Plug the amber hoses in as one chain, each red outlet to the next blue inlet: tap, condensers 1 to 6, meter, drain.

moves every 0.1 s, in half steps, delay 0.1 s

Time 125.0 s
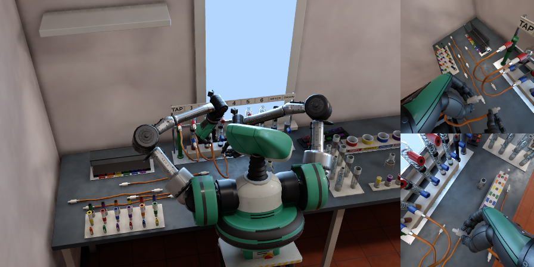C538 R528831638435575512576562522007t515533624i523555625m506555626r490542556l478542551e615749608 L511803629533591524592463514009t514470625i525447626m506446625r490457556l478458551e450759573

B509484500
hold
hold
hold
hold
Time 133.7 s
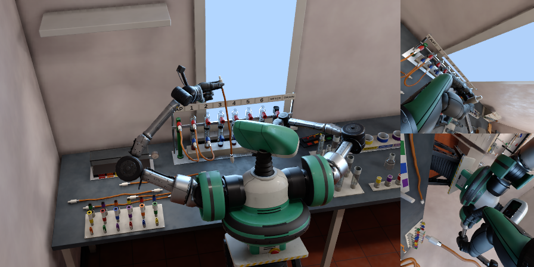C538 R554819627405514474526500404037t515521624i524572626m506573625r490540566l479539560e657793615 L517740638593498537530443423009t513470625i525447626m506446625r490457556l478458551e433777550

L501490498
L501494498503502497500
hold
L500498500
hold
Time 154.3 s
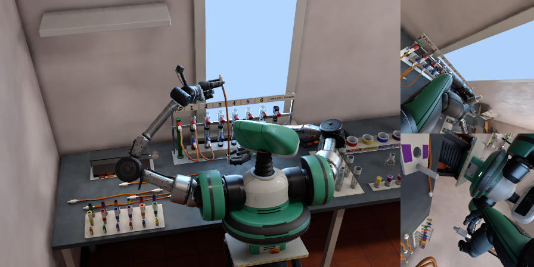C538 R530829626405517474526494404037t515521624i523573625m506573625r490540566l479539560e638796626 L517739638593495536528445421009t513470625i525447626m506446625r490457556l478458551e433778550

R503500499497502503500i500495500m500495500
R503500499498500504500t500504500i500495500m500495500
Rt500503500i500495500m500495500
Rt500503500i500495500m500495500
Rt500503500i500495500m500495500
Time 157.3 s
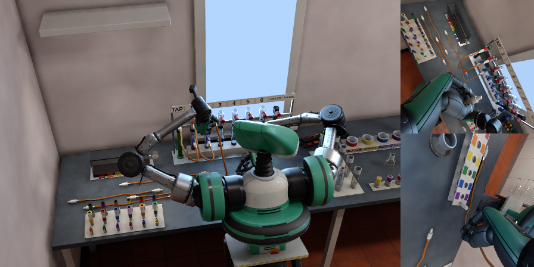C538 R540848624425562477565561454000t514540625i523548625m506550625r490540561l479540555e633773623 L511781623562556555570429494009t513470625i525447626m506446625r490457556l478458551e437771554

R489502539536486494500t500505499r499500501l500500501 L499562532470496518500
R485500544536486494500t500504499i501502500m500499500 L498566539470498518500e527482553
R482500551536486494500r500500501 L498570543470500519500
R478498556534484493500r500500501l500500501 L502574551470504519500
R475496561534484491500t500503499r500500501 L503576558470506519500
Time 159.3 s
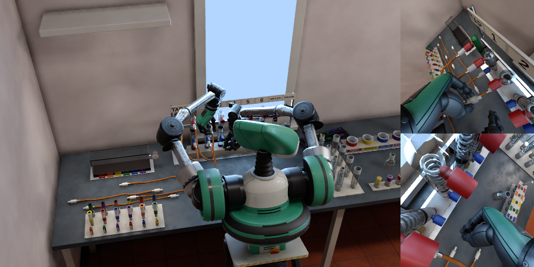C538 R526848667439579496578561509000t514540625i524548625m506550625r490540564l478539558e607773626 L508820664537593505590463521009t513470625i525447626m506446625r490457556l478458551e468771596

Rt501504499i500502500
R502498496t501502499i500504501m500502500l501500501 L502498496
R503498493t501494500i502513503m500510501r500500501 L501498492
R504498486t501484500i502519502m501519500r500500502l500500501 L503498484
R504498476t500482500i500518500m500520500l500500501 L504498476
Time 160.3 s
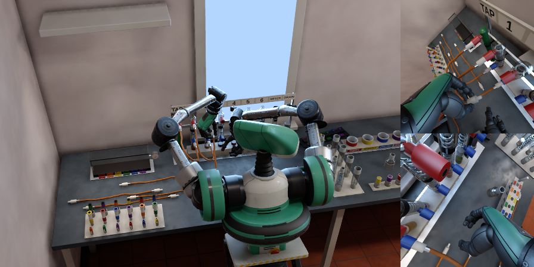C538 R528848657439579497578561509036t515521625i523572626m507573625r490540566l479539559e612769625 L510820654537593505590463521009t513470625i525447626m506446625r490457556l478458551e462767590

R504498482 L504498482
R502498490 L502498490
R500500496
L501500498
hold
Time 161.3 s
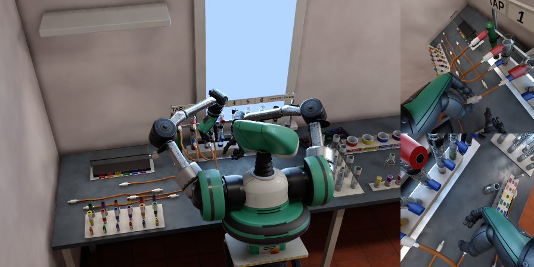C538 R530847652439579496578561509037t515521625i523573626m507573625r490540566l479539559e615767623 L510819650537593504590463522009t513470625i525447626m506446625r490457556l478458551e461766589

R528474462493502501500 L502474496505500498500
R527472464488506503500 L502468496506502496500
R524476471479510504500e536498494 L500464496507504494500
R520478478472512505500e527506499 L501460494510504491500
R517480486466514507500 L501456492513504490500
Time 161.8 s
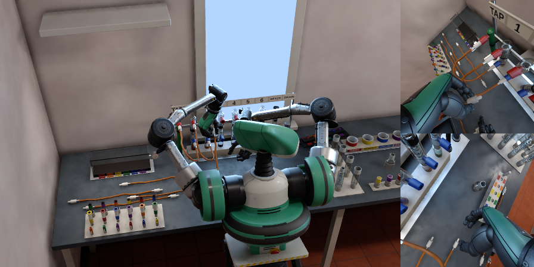C538 R537841643436576491577564498037t515521625i523573626m507573625r490540566l479539559e625765621 L511811649541591509589458518009t513470625i525447626m506446625r490457556l478458551e459764586

R516480488464514508500 L501450492516506489500
R518482488464516508500 L503446493518508488500
R516482488464516508500 L502442490519508487500
R516484488464516508500 L503438488522508484500e472492459
R516484489464516508500 L503436488525508483500
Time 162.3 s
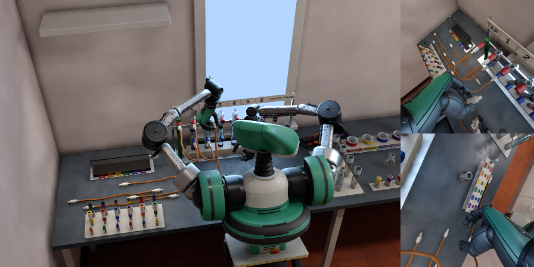C538 R541835639428566478569564467037t515521625i523573626m507573625r490540566l479539559e632772622 L512797647551584520585447505009t513470625i525447626m506446625r490457556l478458551e453762577

R516484489464516508500 L504436486528510482500
R514486489464516508500 L504438486529510478500
R514486489464516508500 L503438488529512478500
R515486487464514508500 L503440488531512479500
R516484489466516509500 L504440486531512479500
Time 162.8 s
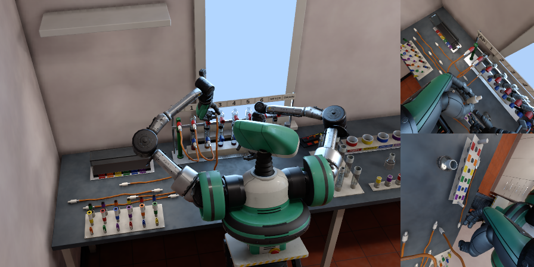C538 R544831636420552469558553438037t515521625i523573626m507573625r490540566l479539559e638779623 L513780645567565534573434482009t513470625i525447626m506446625r490457556l478458551e444765567

R516484488464516508500e527520494 L504440486531510479500
R515486487464516508500e524522495 L505440489531512479500
R515486487464516508500e525522493 L505440489532512477500e478520462
R515486487464516508500 L505442489532512477500
R516484488466514509500 L505442489531510479500
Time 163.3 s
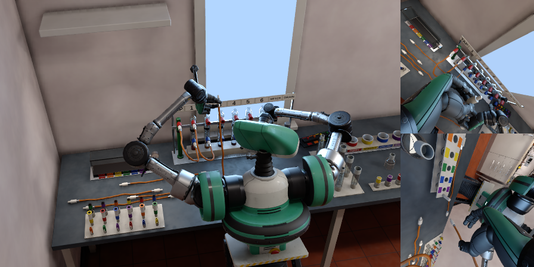C538 R548826633412535468544533416037t515521625i523573626m507573625r490540566l479539559e645785621 L515763642582539542556431455009t513470625i525447626m506446625r490457556l478458551e438770558

R517482486466514509500 L505446489529510480500
R519480482466516509500 L504450491526510481500
R519478482466514507500 L503456493525510483500
R519478482471512507500 L503458493522508484500
R515484487480508506500 L505462493520508485500
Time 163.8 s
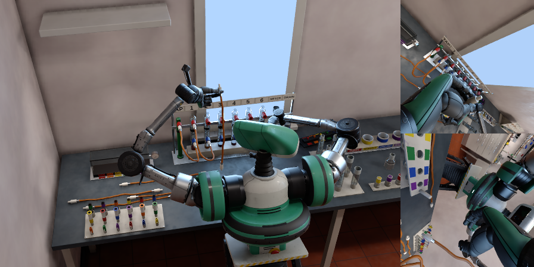C538 R552821629406519472530507405037t515521625i523573626m507573625r490540566l479539559e654790616 L516749639590514541540436434009t513470625i525447626m506446625r490457556l478458551e434776553

R510490491488506503500 L505466493518506488500
R504494495 L502472495516506489500
L502476496513504490500
L501482498510504493500
L501484498509504495500
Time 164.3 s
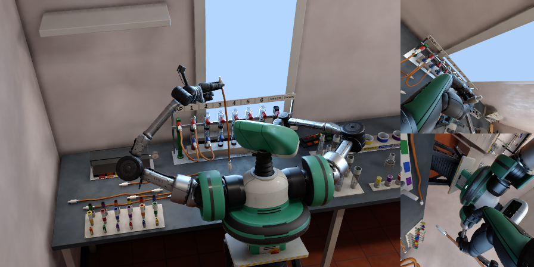C538 R554819627405515474526500404037t515521625i523573626m507573625r490540566l479539559e656791615 L517741638593499538530443424009t513470625i525447626m506446625r490457556l478458551e433778551

L501488498506502496500
L501492498503500497500
hold
hold
hold
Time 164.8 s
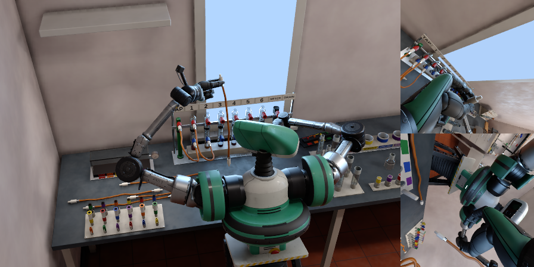C538 R554819627405515474527501404037t515521625i523573626m507573625r490540566l479539559e656791615 L517738638593496536528445421009t513470625i525447626m506446625r490457556l478458551e433778551

hold
hold
hold
hold
hold
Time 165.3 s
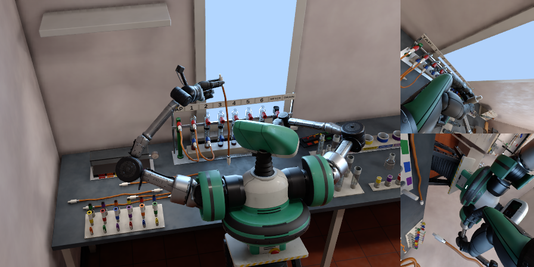C538 R554819627405515474527501404037t515521625i523573626m507573625r490540566l479539559e656791615 L517738638593496536528445421009t513470625i525447626m506446625r490457556l478458551e433778551

hold
hold
hold
hold
hold
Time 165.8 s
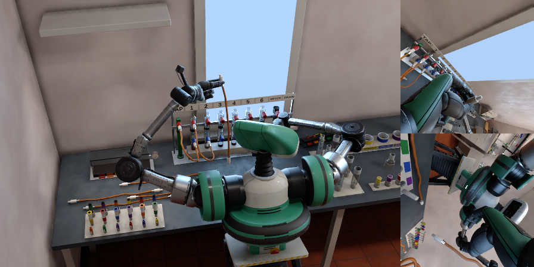C538 R554819627405515474527501404037t515521625i523573626m507573625r490540566l479539559e656791615 L517738638593496536528445421009t513470625i525447626m506446625r490457556l478458551e433778551

R490506498498500499500
R477512498496500498500
R459522499495502498500e468504523
R445530500493502495500e457504529
R437534499493502495500e449510532
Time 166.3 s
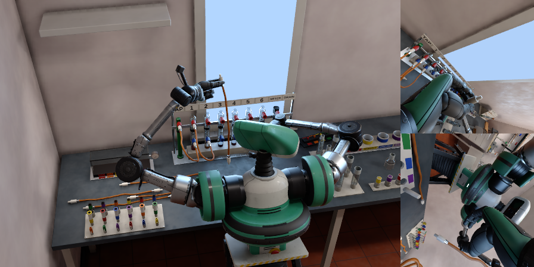C538 R548822627405515474526497403037t515521625i523573626m507573625r490540566l479539559e650792619 L517738638593496536528445421009t513470625i525447626m506446625r490457556l478458551e433778551

R438532497495500496500e450512528
R450522495497500497500e457510523
R459514493e469506515
R468508493498502499500e478504510
R474506491
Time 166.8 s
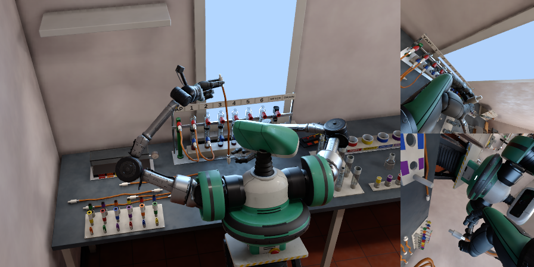C538 R534829626405517473526493404037t515521625i523573626m507573625r490540566l479539559e640794625 L517739638593496536528445421009t513470625i525447626m506446625r490457556l478458551e433778551

R481504494
R486502496
hold
hold
hold
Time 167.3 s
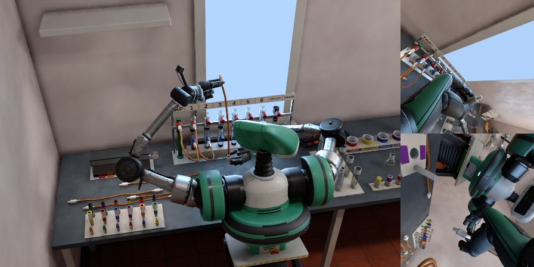C538 R530829625405517474525492404037t515521625i523573626m507573625r490540566l479539559e638795626 L517738638593496536528445421009t513470625i525447626m506446625r490457556l478458551e433778551

hold
R500500500499500502500t500504500i500496500m500497500
R499500502498500505500t500506500i500494500m500495500
Rt500506500i500494500m500495500
R501502503498500504500t500505500i500493500m500495500
R500500500t500505500i500494500m500495500
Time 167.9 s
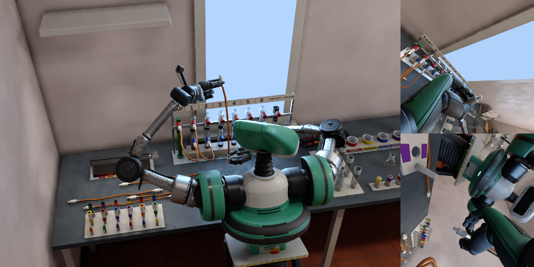C538 R530829626405514473526492404026t515527625i523567626m506568625r490540566l479539559e638796626 L517738638593496536528445421009t513470625i525447626m506446625r490457556l478458551e433778551

Rt500505500i500493500m500495500
Rt500504500i500493500m500494500
Rt500505500i500493500m500494500
Rt500503500m500494500
Rt500500499i500499499m500494500
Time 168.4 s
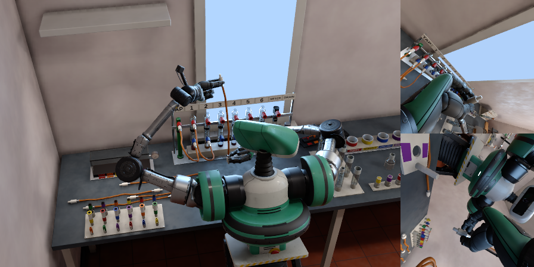C538 R530830626405514473526492404012t515532625i524558627m506559626r490540566l479539559e638796626 L517738638593496536528445421009t513470625i525447626m506446625r490457556l478458551e433778551

Rt501503499i500498498m500499499
Rt501512497i499493498m500497498r500500499l500500499
Rt502519495i498490498m499495497r500500497l501500497
Rt502518494i498490497m499493496
Rt502516495i498489496r500500497l501501497
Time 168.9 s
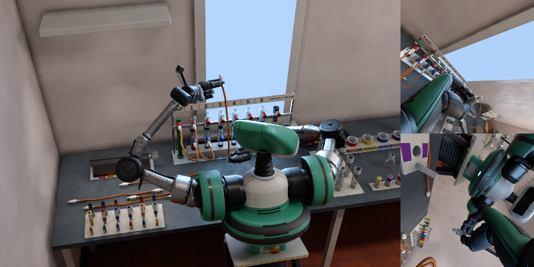C538 R530830626405514473526492404007t515535624i524556626m506557625r490540564l479539558e638796626 L517739638593496536528445421009t513470625i525447626m506446625r490457556l478458551e433778551

Rm500493497r500500497
R503502499503500499500t502517494r500500497l500500498 L502500496
R504506495509498500500i497490496r500500497l500500498 L500506491496496500500
R509514491516494498500t502518494m499492497l500500498 L497514481491492500500
R514522482524490495500i497489496m499492496r500501497l500501498 L495524467484486502500
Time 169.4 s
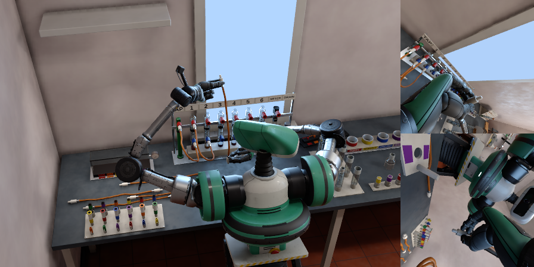C538 R531830625405515473527496404005t514536624i524554626m506557625r490540560l479540554e638796626 L517740637592496538530443423009t513470625i525447626m506446625r490457556l478458551e433778549

R518528479531486494500t502512496m500495498l500501498 L494532458479482502500
R520530478534484493500t502512495i498492497m500495498r500501498 L493538456478480506500e499496473
R520528480536484494500t500496503i500500501m500500503r500499508l500499507 L494540460478480506500
R518526484536486494500t500498503m500499502e500468496 L493540466475480507500
R514524489534486493500t500500502 L493542471473482508500
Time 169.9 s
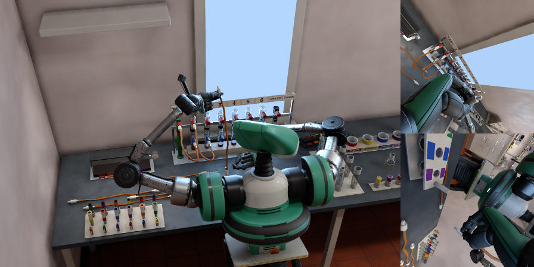C538 R535838620409527468537518409000t515543623i524550625m506552624r490541559l479540554e640791625 L515748628586506551542433438009t513470625i525447626m506446625r490457556l478458551e432779544

R513520490534486491500t501506498i499496498m500496498 L494544473474484508500
R509514495523490493500t501504498i499497499m500497499r500500497l501500498 L495530482482488505500
Rr500500497 L499510493492496503500
R500500500l500500497
R500498500500500500500r500501498
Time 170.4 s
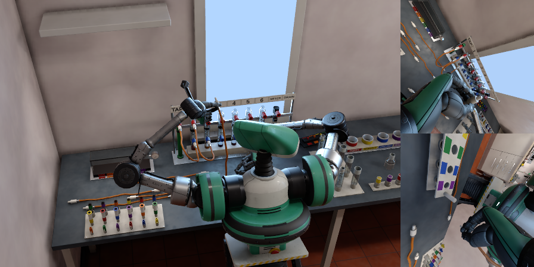C538 R538843618414539467547536419000t515542624i524550626m506550625r490540563l479539557e639785624 L513757623579520559551426456009t513470625i525447626m506446625r490457556l478458551e433777544

R500500500l500501499
Rl500501499
Rr499501499
hold
hold
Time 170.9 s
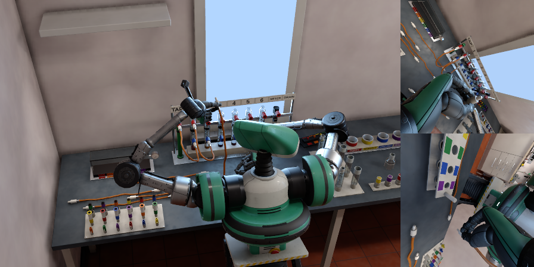C538 R538843619414539467547536419000t515542624i524550626m506550625r490541561l478540555e639785624 L513757623579520558551426456009t513470625i525447626m506446625r490457556l478458551e433777544

hold
hold
hold
hold
hold
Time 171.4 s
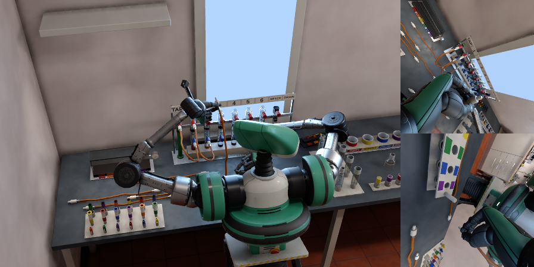C538 R538843619414539467547536419000t515542624i524550626m506550625r490541561l478541555e639785624 L513757623579520558551426456009t513470625i525447626m506446625r490457556l478458551e433777544

hold
hold
hold
hold
hold
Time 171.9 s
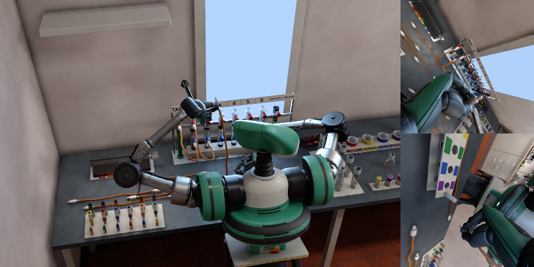C538 R538843619414539467547536419000t515542624i524550626m506550625r490541561l478541555e639785624 L513757623579520558551426456009t513470625i525447626m506446625r490457556l478458551e433777544

hold
hold
hold
R504492502497502501500 L500498500
R509486504493504501500t500500499i500502500m500502500r500500501 L501496503503502499500
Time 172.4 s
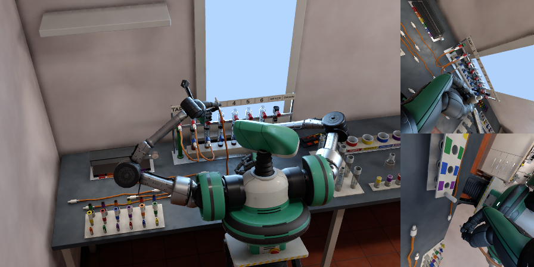C538 R538842619414539468546535419000t515542624i524550626m506550625r490541561l478541555e640785624 L513757623579520558551426456009t513470625i525447626m506446625r490457556l478458551e433777544

R518476508486506502500t500489500i501512501m500512500r500499503l501499502 L502492505505504498500
R525466513480508506500t500481501i502518501m500519500r500499505l501498503 L501490507505504498500
R530456516474512508500t500482501i500519500m500519500r500499503 L501484512507506499500
R534452517470514509500t500489500i499512499r500500502l500500502 L503482517510508498500
R535448520468514508500 L505478519512510497500
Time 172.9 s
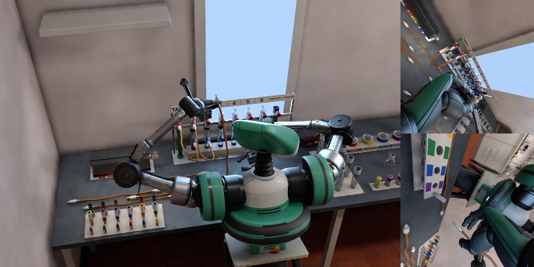C538 R545833622409528469537521410034t515523625i524571626m506572625r490540565l479539558e647788620 L514754626582515556548429449009t513470625i525447626m506446625r490457556l478458551e433777544

R535448520470512509500l500500501 L505476519515510496500
R532450516472512509500 L505474519515512496500
R528456515477510507500e528502482 L504474521515512496500
R523466512482508505500e516496488 L504474521514512498500
R516478509490504502500e513498490 L504476521514512498500
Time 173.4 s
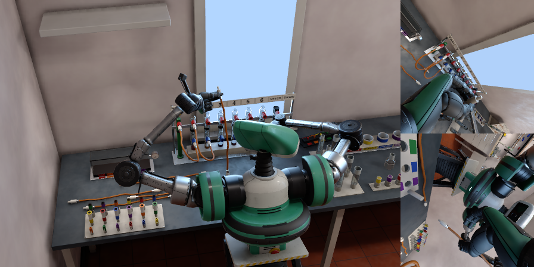C538 R553820626405515473527502404037t515521624i524573625m506573625r490540566l478539559e655790616 L515747631588506548540435435009t513470625i525447626m506446625r490457556l478458551e433778546

R507488503e506502496 L504474521515512496500
R502496501499500502500e500500500 L504476521513510495500
Re500500500 L505476519512510497500
L503480517512508497500
L502484514510508498500
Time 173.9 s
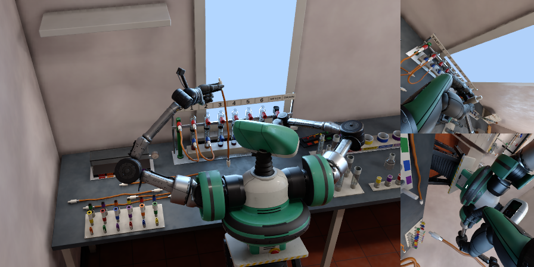C538 R554819627405514474527500404037t515521624i524573625m506573625r490540566l478539559e656790615 L516741636592498540531442425009t513470625i525447626m506446625r490457556l478458551e433778549

L502486510508506497500
L501492507505504498500
L503494503
L502496501
hold
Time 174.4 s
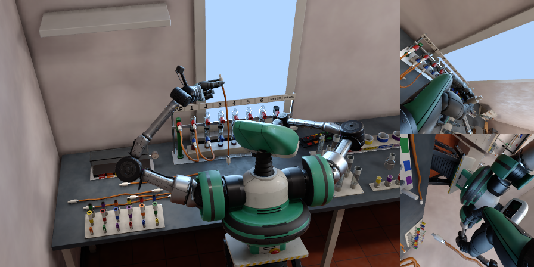C538 R554819627405514474527500404037t515521624i524573625m506573625r490540566l478539559e656790615 L517738638593495536528445421009t513470625i525447626m506446625r490457556l478458551e433778551

hold
hold
hold
hold
hold
R490504498498500499500
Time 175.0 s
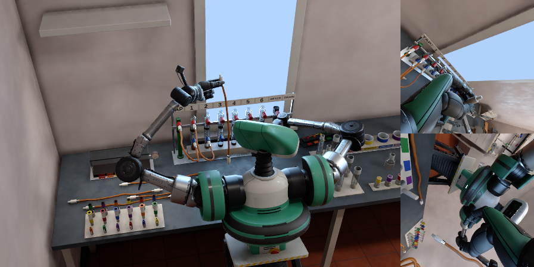C538 R554819627405514474527500404037t515521624i524573625m506573625r490540566l478539559e656790615 L517738638593495537528445421009t513470625i525447626m506446625r490457556l478458551e433778550

R477512498497500497500
R459524499495500496500
R444532499493502495500
R437534499493502495500
R440532498495502498500e451508527
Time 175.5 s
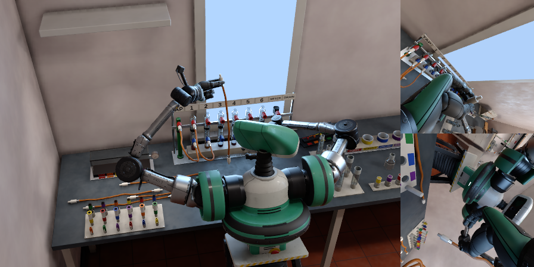C538 R544824627405516474526495404037t515521624i524573625m506573625r490540566l478539559e647792621 L517739638593495537528445421009t513470625i525447626m506446625r490457556l478458551e433778550

R450524495496502498500
R459516493
R468508493
R473504492
R481502494
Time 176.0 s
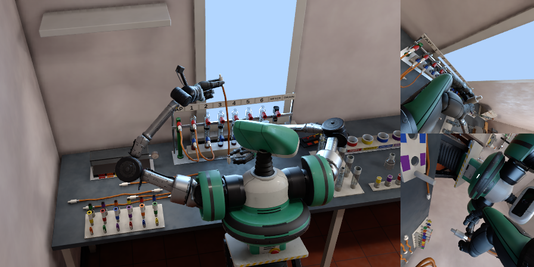C538 R532829626405516474525493404037t515521624i524573625m506573625r490540566l478539559e639794625 L517739638593495537528445421009t513470625i525447626m506446625r490457556l478458551e433778550

R486502496
hold
hold
R500498500
hold
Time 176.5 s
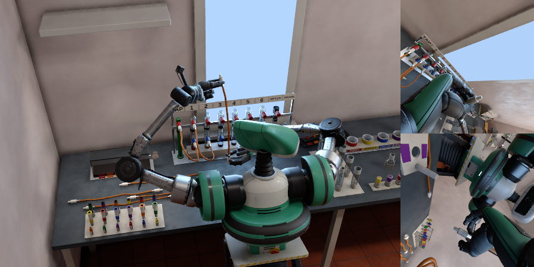C538 R530830625405516474525493403037t515521624i524573625m506573625r490540566l478539559e638794626 L517738638593495537528445421009t513470625i525447626m506446625r490457556l478458551e433778550

Rt500503500i500497500m500497500
R500500500499500502500t500505500i500495500m500495500
R502500501t500505500i500495500m500495500
R502500501498500504500t500504500i500495500m500495500
R502500501t500504500i500495500m500495500
Rt500504500i500495500m500495500
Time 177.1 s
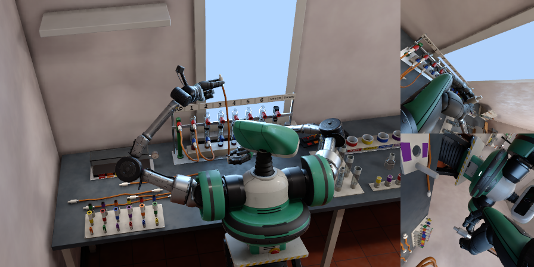C538 R530830626405514474525493404023t515527624i524565625m506566625r490540566l478539559e638795626 L517739638593495537528445421009t513470625i525447626m506446625r490457556l478458551e433778550

R500500500t500504500i500495500m500495500
Rt500504500i500495500m500495500
Rt500504500i500495500m500495500
Rt500504500i500494500m500494500
Rt500503499i500498499m500498499
